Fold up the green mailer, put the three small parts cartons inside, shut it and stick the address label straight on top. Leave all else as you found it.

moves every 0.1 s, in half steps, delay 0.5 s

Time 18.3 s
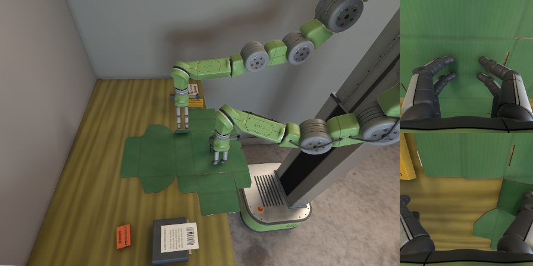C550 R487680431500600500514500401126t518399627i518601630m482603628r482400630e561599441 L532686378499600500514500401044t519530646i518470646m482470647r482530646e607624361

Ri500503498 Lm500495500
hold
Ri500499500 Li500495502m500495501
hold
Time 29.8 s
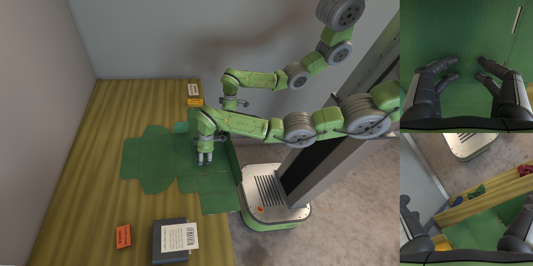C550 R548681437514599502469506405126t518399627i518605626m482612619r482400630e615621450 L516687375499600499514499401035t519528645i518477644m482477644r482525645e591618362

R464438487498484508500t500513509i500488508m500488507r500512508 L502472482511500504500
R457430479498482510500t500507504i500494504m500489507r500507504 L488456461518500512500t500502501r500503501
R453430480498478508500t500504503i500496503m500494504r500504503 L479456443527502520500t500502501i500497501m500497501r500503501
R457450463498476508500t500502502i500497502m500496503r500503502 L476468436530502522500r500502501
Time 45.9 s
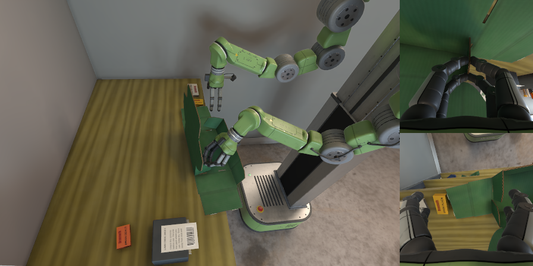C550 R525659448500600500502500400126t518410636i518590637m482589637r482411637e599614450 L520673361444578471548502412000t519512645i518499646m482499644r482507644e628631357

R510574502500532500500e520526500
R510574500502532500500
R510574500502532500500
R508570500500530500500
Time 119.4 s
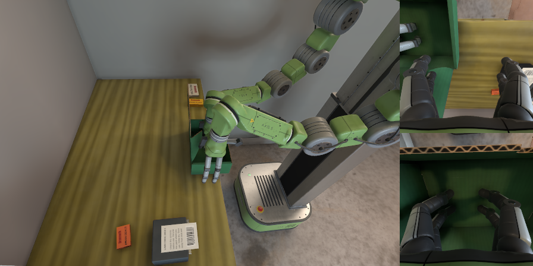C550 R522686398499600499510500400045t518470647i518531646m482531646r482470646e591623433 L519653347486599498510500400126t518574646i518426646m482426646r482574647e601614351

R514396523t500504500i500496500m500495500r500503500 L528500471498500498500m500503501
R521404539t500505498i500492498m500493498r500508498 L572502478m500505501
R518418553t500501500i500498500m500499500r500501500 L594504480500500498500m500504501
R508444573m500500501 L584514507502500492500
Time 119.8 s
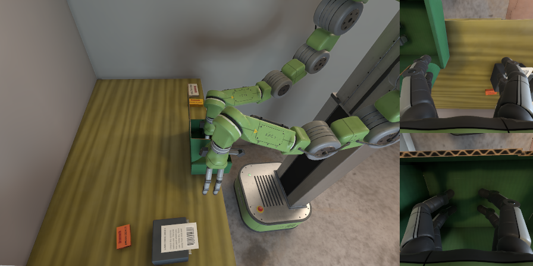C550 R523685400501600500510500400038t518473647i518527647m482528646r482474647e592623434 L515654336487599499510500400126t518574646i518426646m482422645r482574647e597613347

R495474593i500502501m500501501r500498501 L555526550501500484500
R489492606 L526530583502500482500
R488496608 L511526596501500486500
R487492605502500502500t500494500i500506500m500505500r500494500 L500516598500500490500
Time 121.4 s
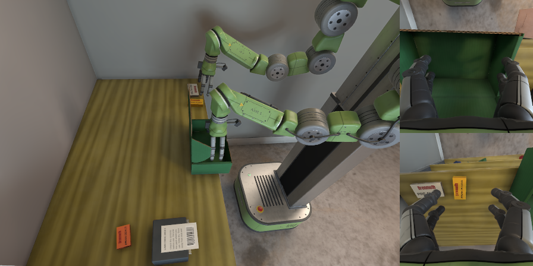C550 R513654465487599498510499401107t518438647i518561647m482560647r482439647e594616456 L526670383501600499510499400126t518574646i518426646m482426646r482574647e600615364

hold
Lt500499501i500500501
hold
Lr500498501
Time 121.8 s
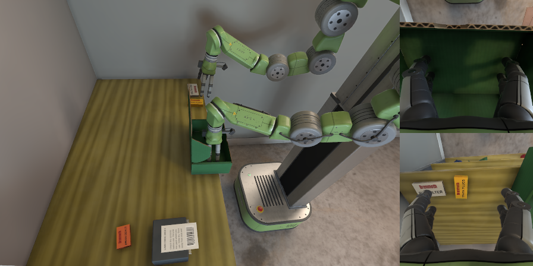C550 R513654465486599498510500401126t518425646i518574646m482574646r482426646e595616456 L525687385500600500510500400126t518574646i518425646m482425646r482574646e599619365

Lt500498501
hold
hold
Lm500501501r500498501
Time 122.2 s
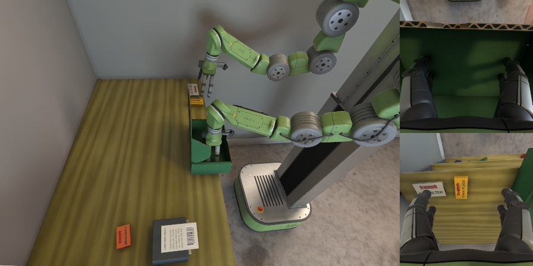C550 R514654465486599498510500401126t518426647i518574646m482574646r482426646e594616456 L524687385499600500509500400126t518575646i518426647m482426646r482575646e598619365

Lt500497501i500501500r500497501
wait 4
R461500482 Lm500501500
R421498466
R404496462 Lt500496501
R403498464 Lr500497501
R404498468 Lr500496502
R408496471 Lt500496502
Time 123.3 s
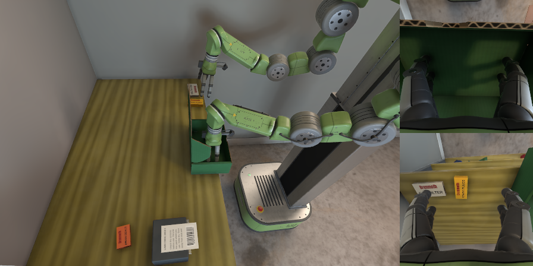C550 R513654465486599498510500401126t518426647i518574646m482574646r482426646e592615455 L524687385499600500509500400126t518575646i518426646m482426647r482575646e598619365

R442496454 Li500502501
R486498436
R541500451
R582500478 Lt499495502m500502501
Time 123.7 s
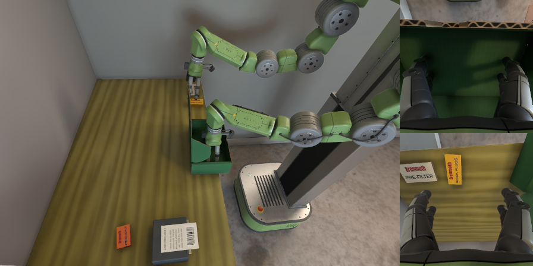C550 R493654457487599499510500401126t518426647i518574646m482574646r482426646e573608454 L524687385500600500509500400126t519575646i518425646m482426646r482575646e598619365

R595502476
R590500461
R586500448 Li500502501
R579502441i500506498e564514485 Li500502501
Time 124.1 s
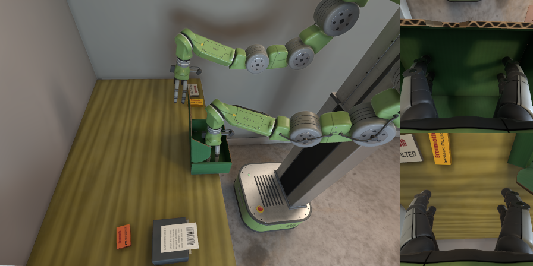C550 R484653447487599499510500401126t518426647i518574646m482574646r482426646e570607449 L524687385500600500509500400126t519575646i518425646m482426646r482575647e599619365

R539502428i500507498e527500479 Lr500495502
R497502422i500506498m500503500
R486502446i500501500m500509498
R493500482i500499500m500510497
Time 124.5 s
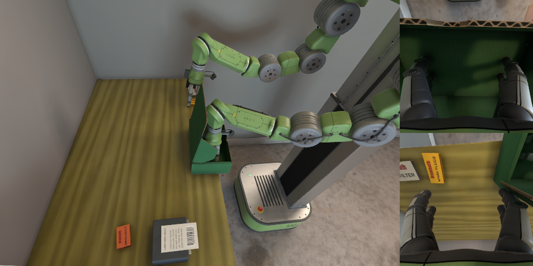C550 R503653441485599499510500400126t518426647i518569648m482574646r482426646e587615447 L524687385499600500509500400126t518574647i518426646m482426646r482575647e599619365

R512498521m500508497 Li500503501
R521498545i500499500m500507497
R501500553m500505498
R469500551m500504498
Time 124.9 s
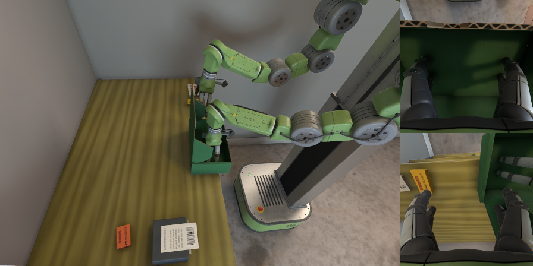C550 R510654426486599499510500400126t518426647i518576646m482568648r482426646e589615443 L524687385499600500510500400126t518574647i518426647m482426646r482574647e598619365

R450500547 Lr500495501
R447502538m500501499
R467500522m500497501 Lt500495501
Rm500496502
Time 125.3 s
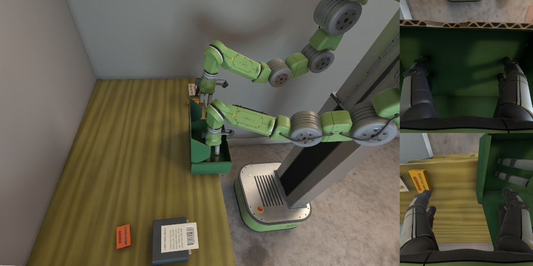C550 R512653431486599498510500401126t518426647i518574646m482576646r482426646e592616446 L524687385499600500510500400126t518574647i518426646m482426646r482574647e598619365

hold
Lr500496502
Li500504502m500503502
hold
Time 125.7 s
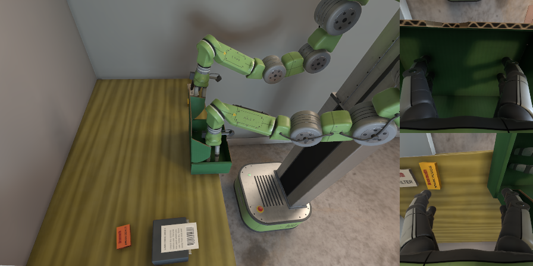C550 R502654440487599498510500401126t518426647i518574646m482578645r482426646e584613448 L524687385500600500510500400126t518574647i518426646m482426646r482574646e598619365

Lt500495502
R502500502 Lm500503501
hold
R500500500
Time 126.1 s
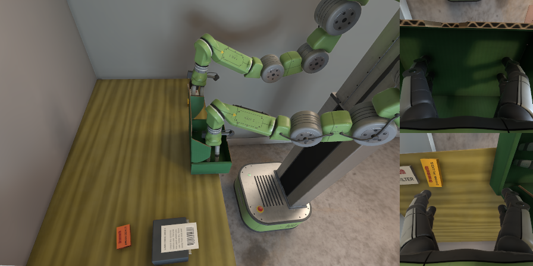C550 R502653441486599498510500401126t518426647i518574646m482574647r482426646e584613448 L524687385499600500509500400126t519574646i518426646m482425647r482574646e598619365

Lt499495503
hold
L505508497t499494503
L505492497
L488484500501500506500r500496502
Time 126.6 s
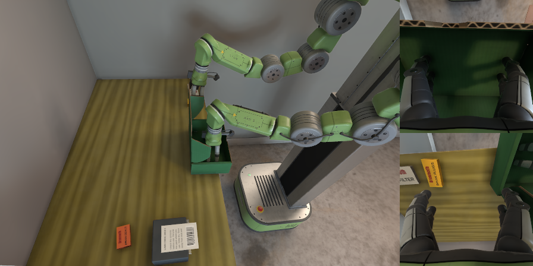C550 R502653441486599498510500401126t518426647i518574646m482574647r482426646e584613448 L524687385499600500509500400126t519574646i518426647m482426647r482574646e598619365

L460484504498500522500t500497500i500502500m500501500r500500501
L443486507498500532500t501503498i500498499m500499499r500503499
L437490510497500536500t501505498m500498499
L438494506496498530500i500497499
L444498497
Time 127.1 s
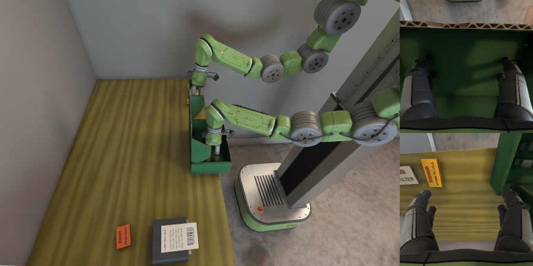C550 R502654441486599498510500401126t518426647i518574646m482574647r482426646e584613448 L524686385500600500510500400126t518570649i518428648m482427647r482571648e599618365

L447498491501498504500
L449498490502496502500
L449498490
L451498490500496502500
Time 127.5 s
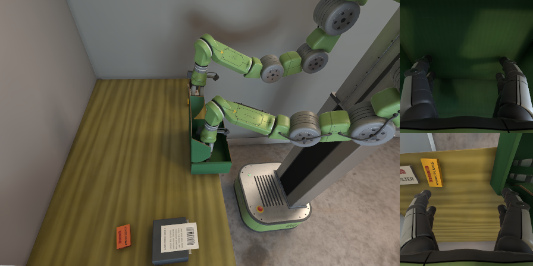C550 R502653441486599498510500401126t518426647i518574646m482574647r482426646e585613448 L511684387478598498510500400126t518572647i518427647m482427647r482573647e598620366

L479480492501498496500
L530450492503500486500
L567428493503500484500e531508490
L581424494501500486500
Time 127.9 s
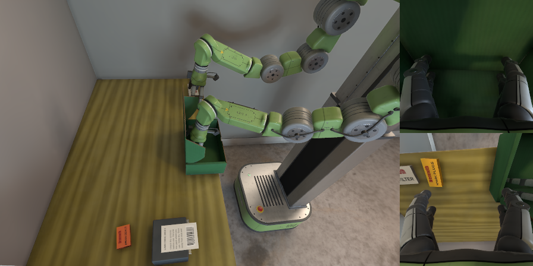C550 R502654441486599498510500401126t518426647i518574646m482574647r482426646e585613448 L499684386475597497512500401126t519574647i518426647m482426647r482574647e588614367

L580428490500500490500
L574436478
L561452453
L545470421
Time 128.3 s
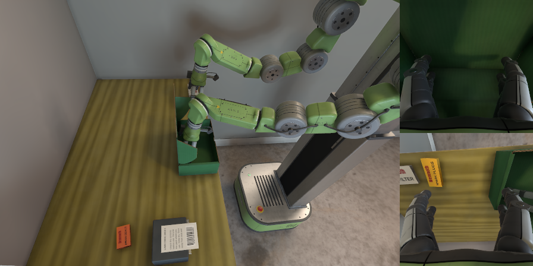C550 R502654441487599498510500401126t518426647i518574646m482574647r482426646e585613448 L498677384481598498513500401126t519574647i518426647m482426647r482574647e588612366

L532484400
L524494393
L520498392
L518500393
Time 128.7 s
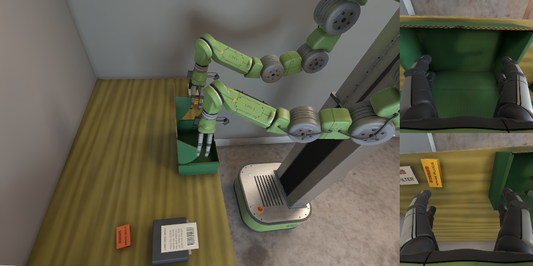C550 R502653441486599498510500401126t518426647i518574646m482574647r482426646e584613448 L514662381485599498513500401126t519574647i518426647m482426647r482574647e599614363

L518502393
L515500395
L515500417
L508500461
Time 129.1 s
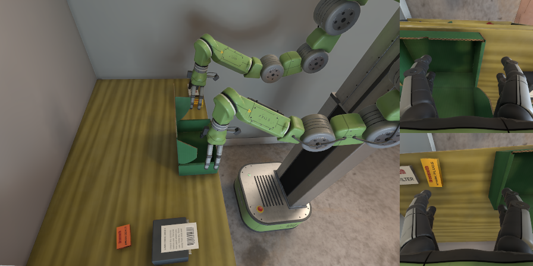C550 R502654441486599498510500401126t518426647i518574646m482574647r482426646e584613448 L520659360486599499513500401126t519574647i518426647m482426647r482574647e605616355

hold
L502498502
hold
hold
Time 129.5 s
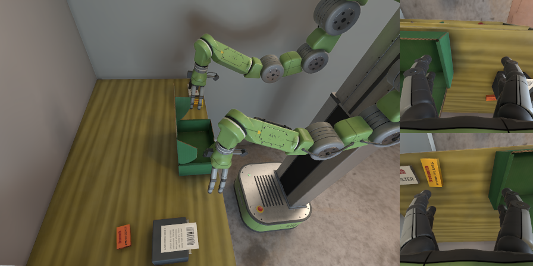C550 R502654441486599498510500401126t518426647i518574646m482574647r482426646e585613448 L523660337486599499513500401126t519574647i518426647m482426647r482574647e607617348

hold
L506498499
hold
hold
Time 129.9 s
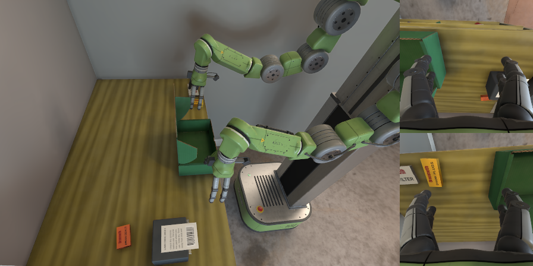C550 R502654441486599498510500401126t518426647i518574646m482574647r482426646e585613448 L524660334486599498513500401126t519574647i518426647m482426647r482574647e607617348

hold
R500508539500500498500t500503500i500496500m500496500r500503500 L502498500
R499518575501500496500t500504501i500494502m500494502r500507502
R500524590501498494500t500502500i500498500m500498500r500502500
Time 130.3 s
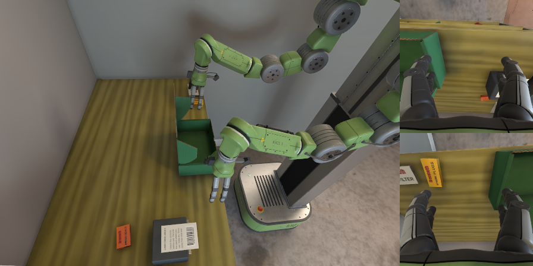C550 R502654441486599499510500401126t518426647i518574646m482574647r482426646e585613448 L524660334486599498513500401126t519574647i518426647m482426647r482574647e607617348

R500522590501498494500t500503501i500495502m500496502r500506502
R498522591501498494500t500508502i500487503m500488503r500513503
R500522590501498494500t500501500i500499500m500499500r500501500
R501520588501498494500t500503501i500494501m500495501r500505501
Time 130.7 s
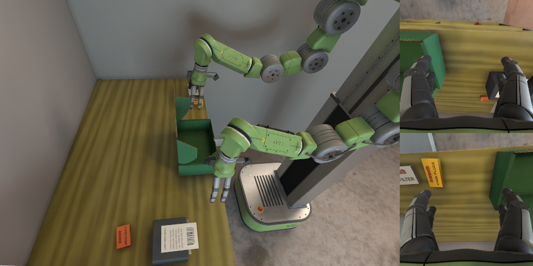C550 R502655446487599499510500401126t518428647i518572647m482572647r482428646e584613451 L525660334486599498513500401126t519574647i518426647m482426647r482574647e607617348

R499522587501498494500t500495498i500508497m500507497r500491498
R498522589503498495500r500493498
R499520587503500495500
R501520588501500494500m500503499
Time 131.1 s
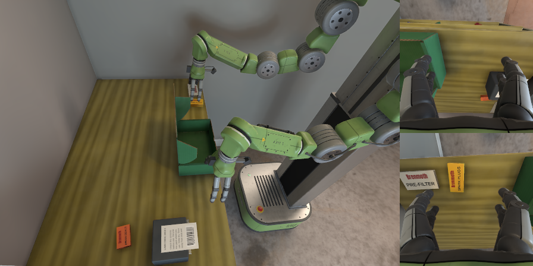C550 R501660466492600499512500401114t518434648i518563649m482564650r482437649e581613458 L524659335486599498513500401126t519574647i518426647m482426647r482574647e607617348

R500520582501498496500
R500512551
R503502517502500500500
hold
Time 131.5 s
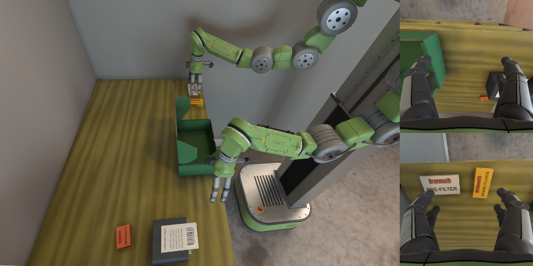C550 R501665485497600499513500401123t518430647i518569647m482569647r482431647e576610466 L524659334486599498513500401126t519574647i518426647m482426647r482574647e607617348

hold
hold
hold
R502496498
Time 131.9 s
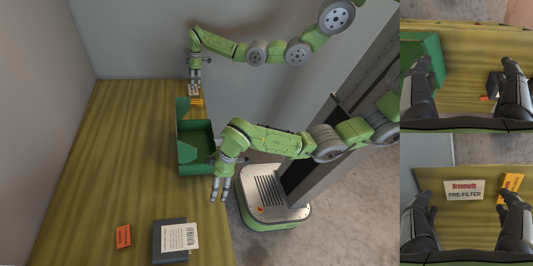C550 R500669500500600499514499401125t518429646i518570646m482571647r482429647e573608472 L524659335486599498513500401126t519574647i518426647m482426647r482574647e607617348

hold
hold
hold
R500538500t500497500i500503500m500503500r500497500
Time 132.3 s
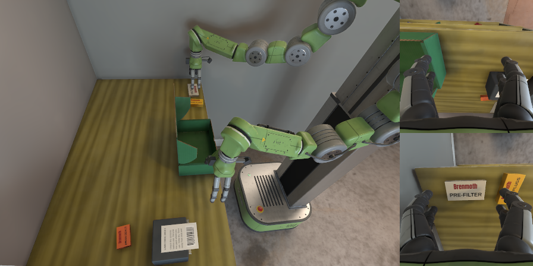C550 R501669499500600500514500401125t518429646i518570646m482571647r482429647e573608472 L525659334486599498513500401126t519574647i518426647m482426647r482574647e607617348

R496578501
R498584502t500498500
R500564502
R502536500
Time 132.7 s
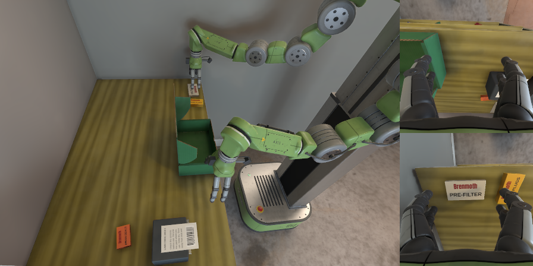C550 R501669499500600500514500401125t518429646i518570646m482571647r482429647e573608472 L524659335486599498513500401126t519574647i518426647m482426647r482574647e607617348

hold
hold
Rt500504500i500497500m500497500r500503500
Rt500509500i500491500m500492500r500509500
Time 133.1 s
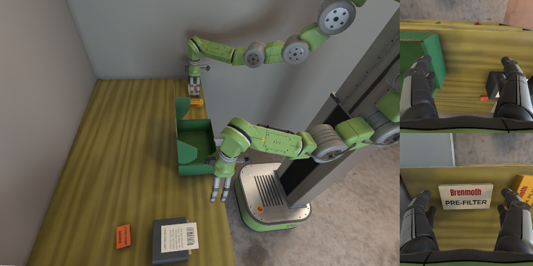C550 R500685500501600499514499401126t518426646i518573646m482574647r482426646e571611472 L524660335486599498513500401126t519574647i518426647m482426647r482574647e607617348

Rt500512500i500488500m500488500r500512500
Rt500510500i500490500m500489500r500511500
R502498498t500501501i500496501m500497501r500503501
Rt500503502i500491503m500493503r500508503
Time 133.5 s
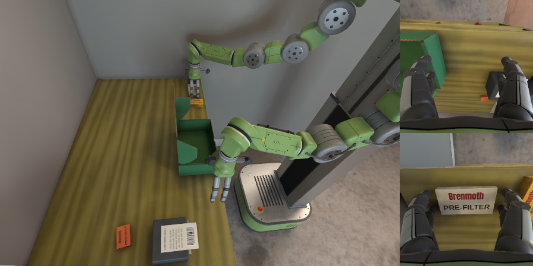C550 R500686500500600500514500401126t518427647i518573646m482573647r482427647e571612472 L525659335486599498513500401126t519574647i518426647m482426647r482574647e607617348

R502494498t500507502i500486503m500487503r500513503
R502482498m500488502
R502466498i500488502
R502458498
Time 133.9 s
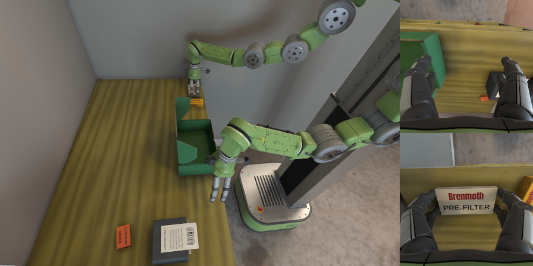C550 R500686500500600500514500401110t518437647i518563646m482563647r482437646e571612472 L524660335486599498513500401126t519574647i518426647m482426647r482574647e607617348

R502460498
R502474498
R502490498
hold
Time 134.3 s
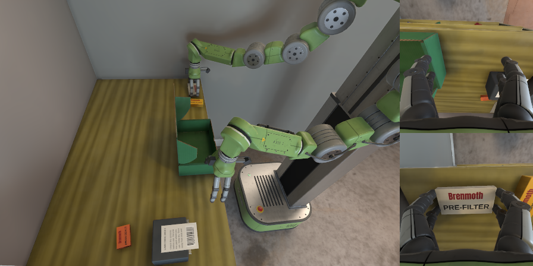C550 R500683500500600500514500401107t518438648i518561648m482561648r482438648e572611472 L524660335486599498513500401126t519574647i518426647m482426647r482574647e607617348

hold
R510486459e513502478 Le498502500
R519472418
R522468400
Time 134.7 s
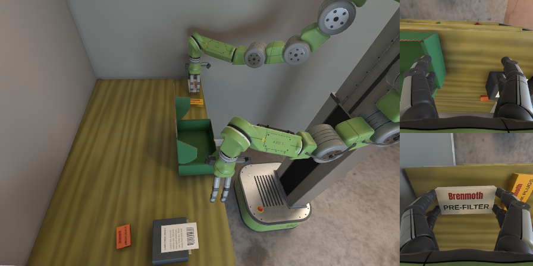C550 R500677500500600500514500401107t518438648i518561648m482561648r482438648e572610472 L525659335486599498513500401126t519574647i518426647m482426647r482574647e607617348

R523470398
R520470400
R520470402
R520470402
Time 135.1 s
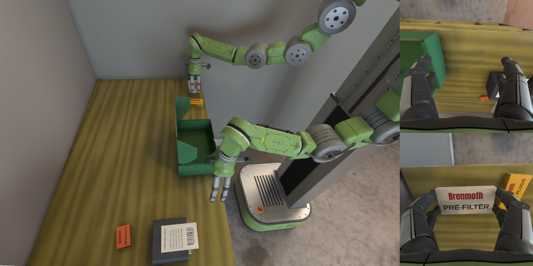C550 R501675491500600500514500401107t518438648i518561648m482561648r482438648e575611467 L524659335486599498513500401126t519574647i518426647m482426647r482574647e607617348

R520470402
R520468402
R520470400
R520474400
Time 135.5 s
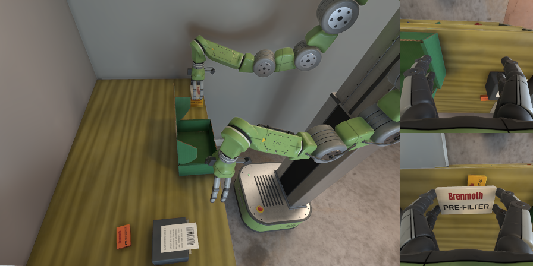C550 R505669470499600500514500401107t518438648i518561648m482561648r482438648e582614458 L524659334486599498513500401126t519574647i518426647m482426647r482574647e607617348

R518482402
R516490401
R516496399
R516498399
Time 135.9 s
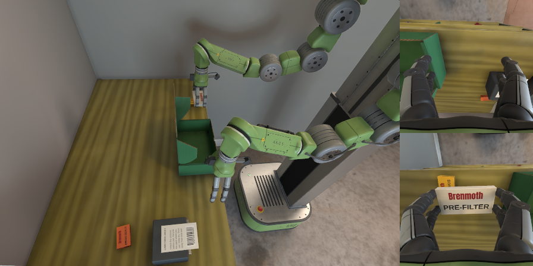C550 R509662449500600500514500401107t518438648i518561648m482561648r482438648e586614450 L524659334486599498513500401126t519574647i518426647m482426647r482574647e607617348

R516498399
R517498397
R517498397
R514500399
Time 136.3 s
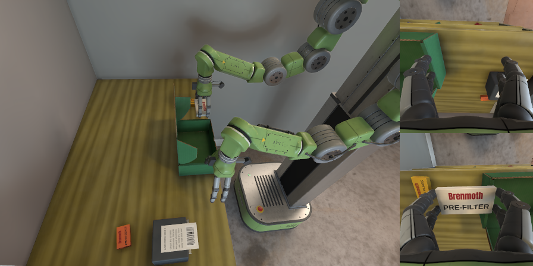C550 R513660427500600500514500401107t518438648i518561648m482561648r482438648e587614442 L524660334486599498513500401126t519574647i518426647m482426647r482574647e607617348

R508502402
R494510407e475480452 Le498502500
R481522414
R461544441
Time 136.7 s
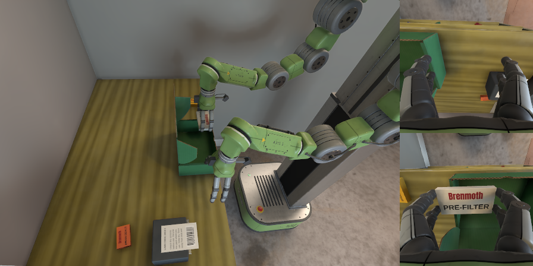C550 R516660404500600501514501401107t518438648i518561648m482561648r482438648e585614434 L524660334486599498513500401126t519574647i518426647m482426647r482574647e607617348

R450564467
R464568489
R484562501
R495558505
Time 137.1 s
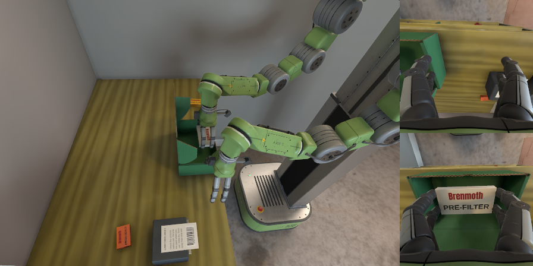C550 R515663384501600501514501401107t518438648i518561648m482561648r482438648e580610423 L525660334486599498513500401126t519574647i518426647m482426647r482574647e607617348

R499554506t500505501i500492501m500493501r500509502
R501538506t500502501i500497501m500498501r500503501
R499516504t500499500i500501500m500501500r500499500
Rt500499500i500501500m500501500r500499500
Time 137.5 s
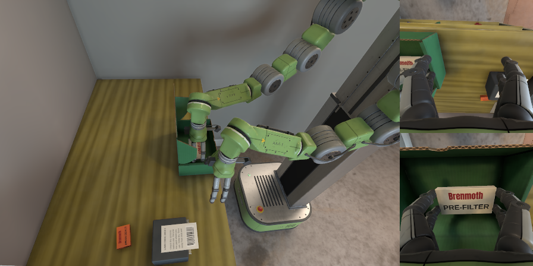C550 R507677379501600501514500401107t518438648i518561648m482561648r482438648e573608419 L524660334486599498513500401126t519574647i518426647m482426647r482574647e607617348

Rt500498500i500502500m500501500r500498500
R502498502t500498500m500502500r500498500
hold
R504492503500500502500t500498500i500501500
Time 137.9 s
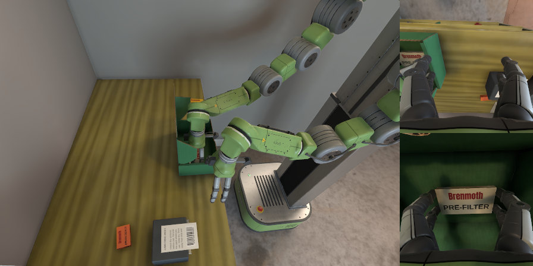C550 R507685379500600500514500401109t518437648i518562648m482562648r482437648e572609418 L525660334486599498513500401126t519574647i518426647m482426647r482574647e607617348

R506454501500500512500i500502499m500501499
R514414503498500522500t500499499i500502499m500502499r500499499
R534402511496500520500i500502499
R553414521498500512500
R549432543i500501500r500499500
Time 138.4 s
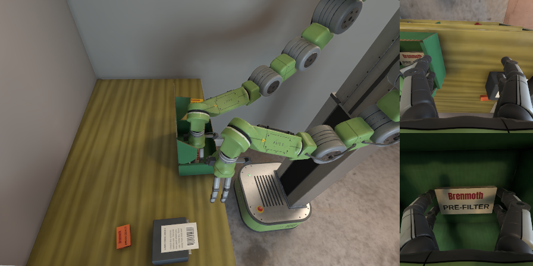C550 R507685379499600500514500401115t518434648i518564648m482565648r482434648e573610419 L524660334486599498513500401126t519574647i518426647m482426647r482574647e607617348

R533450568i500501500r500499500
R514472591
R501486604
R492494611
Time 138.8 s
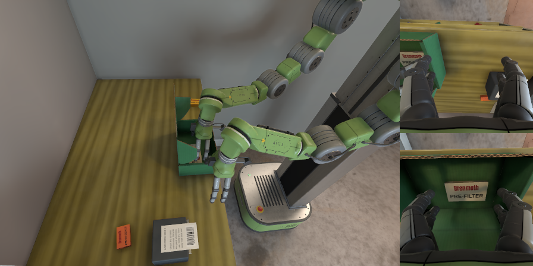C550 R513666381486599497514499401118t518433647i518566647m482566647r482434647e585617424 L525659334486599498513500401126t519574647i518426647m482426647r482574647e607617348

R488498610
R486500609
R486502609
R486502607
